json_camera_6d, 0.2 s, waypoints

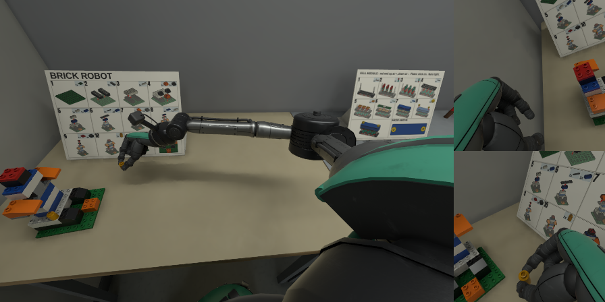R -311 38 518, -54 83 12, -69 -53 50, 4, tips 15 33 124, 17 57 125, 7 45 63, -10 42 56, -22 42 51. L -522 79 237, -4 72 69, 48 62 -62, 11, tips 15 -28 124, 15 -66 125, 6 -43 74, -10 -40 66, -21 -39 60. Base. Head -34 40. Camera 491, 5 -72 -69
{"right": {"position": [-0.311, 0.038, 0.518], "rotation": [-0.475, -0.187, -0.860, -0.692, -0.525, 0.496], "gripper": 0.004, "thumb": [0.015, 0.033, 0.124], "index": [0.017, 0.057, 0.125], "middle": [0.007, 0.045, 0.063], "ring": [-0.010, 0.042, 0.056], "little": [-0.022, 0.042, 0.051]}, "left": {"position": [-0.522, 0.079, 0.237], "rotation": [0.874, -0.314, 0.370, 0.484, 0.620, -0.618], "gripper": 0.011, "thumb": [0.015, -0.028, 0.124], "index": [0.015, -0.066, 0.125], "middle": [0.006, -0.043, 0.074], "ring": [-0.010, -0.040, 0.066], "little": [-0.021, -0.039, 0.060]}, "base": [0.000, 0.000, 0.000], "head": [-0.601, 0.697]}

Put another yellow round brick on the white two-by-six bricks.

{"right": {"position": [-0.356, 0.052, 0.503], "rotation": [-0.462, -0.178, -0.869, -0.710, -0.513, 0.482], "gripper": 0.000, "thumb": [0.018, 0.050, 0.119], "index": [0.019, 0.040, 0.118], "middle": [0.007, 0.045, 0.063], "ring": [-0.010, 0.042, 0.056], "little": [-0.022, 0.042, 0.051]}, "left": {"position": [-0.522, 0.079, 0.237], "rotation": [0.874, -0.315, 0.369, 0.484, 0.620, -0.618], "gripper": 0.010, "thumb": [0.015, -0.029, 0.124], "index": [0.015, -0.066, 0.125], "middle": [0.006, -0.043, 0.073], "ring": [-0.010, -0.040, 0.066], "little": [-0.021, -0.039, 0.059]}, "base": [0.000, 0.000, 0.000], "head": [-0.599, 0.697]}
